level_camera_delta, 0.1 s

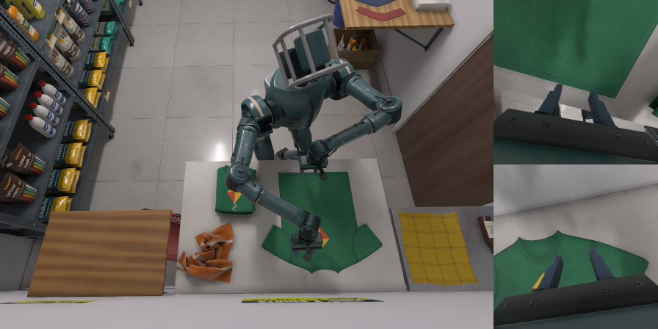R 205 1111 90, 1 92 -39, -100 -1 -6, 50. L 256 1097 444, 1 100 0, -100 1 -8, 50. Base. Camera 1182, -2 92 40, 100 2 0

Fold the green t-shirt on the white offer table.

R501516489497504499500 L471521499500504500500
